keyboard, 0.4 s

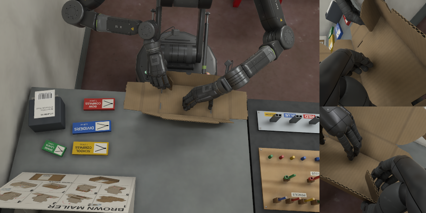R 61 1130 631, 34 93 -14, -2 -15 -99, 37, tips 15 22 124, 21 75 125, 4 72 125, -12 72 122, -28 73 109. L 189 1155 531, -6 97 -25, 99 4 -10, 85, tips 12 3 124, 19 -97 125, 4 -96 125, -12 -98 122, -28 -97 106. Base. Camera 1920, 3 91 41, 100 -3 0

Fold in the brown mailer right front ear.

R> d9 r3 w3 i4 e1 x30 thumb 3 20 -8 index -1 -15 -3 middle 1 -2 -2 ring 0 2 0 little 0 2 0 L> x15 thumb 0 1 0 middle 0 0 1
